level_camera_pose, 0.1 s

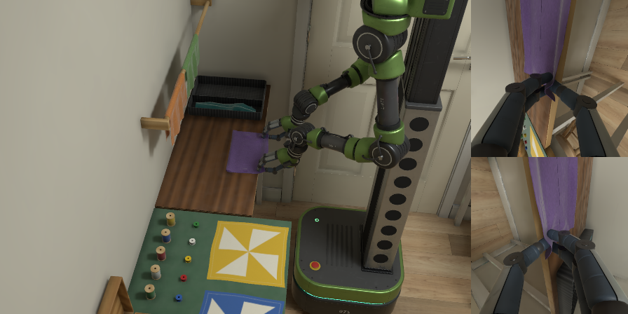R 129 1491 1760, -82 56 11, -55 -83 7, 0, tips 0 -5 146, 12 5 147, -12 4 148. L 103 1491 1565, -82 56 11, 55 83 -7, 0, tips 0 6 146, 12 -4 148, -12 -5 147. Base. Camera 1506, 0 68 74, 100 0 0
R532873690418556511445417507000t500500500i500500500m500500500 L526873641418556511555583493000t500500500i500500500m500500500 B500500500

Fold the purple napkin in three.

R530869690422562510438422508000t500516492i500489495m500486493 L524870642423563510562578492000t500485492i500513494m500512494
